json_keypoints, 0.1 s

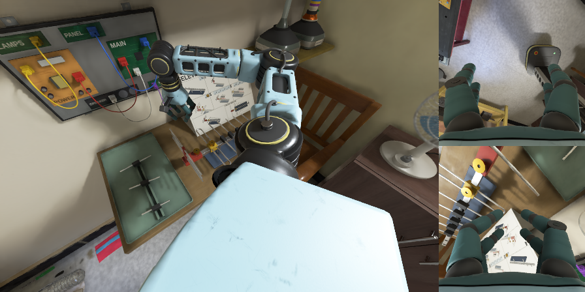R 405 -437 1019, 3 -14 -99, 98 18 0, 27, tips 19 -21 131, 19 22 131, -19 22 131, -19 -22 131. L 304 439 1112, 0 0 -100, 0 -100 0, 112, tips 19 66 131, 19 -66 131, -19 -66 131, -19 66 131. Base. Head -66 52. Camera 82 -69 1418, 25 -56 -79, -91 -41 0
{"right": {"points": [401.1, -420.3, 1137.7, 381.4, -441.5, 1018.9, 427.6, -433.0, 1019.0], "thumb": [19.0, -21.2, 131.2], "index": [18.6, 22.0, 131.3], "middle": [-18.6, 22.1, 130.7], "ring": [-18.6, -21.9, 130.8]}, "left": {"points": [304.6, 439.2, 1232.0, 304.4, 373.3, 1112.0, 304.5, 505.0, 1112.0], "thumb": [18.6, 66.0, 131.1], "index": [18.6, -66.1, 131.0], "middle": [-18.6, -66.1, 131.0], "ring": [-18.6, 66.1, 131.1]}, "base": [0.0, 0.0, 0.000], "head": [-1.153, 0.907]}

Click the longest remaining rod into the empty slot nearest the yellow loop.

{"right": {"points": [466.1, -359.9, 1128.2, 441.3, -377.1, 1009.7, 488.1, -379.7, 1009.5], "thumb": [19.0, -21.1, 131.2], "index": [18.6, 21.7, 130.8], "middle": [-18.6, 22.0, 130.7], "ring": [-18.6, -21.8, 130.9]}, "left": {"points": [304.3, 439.4, 1232.0, 304.3, 373.4, 1112.0, 304.4, 505.1, 1111.9]}, "base": [0.1, 0.1, 0.000]}
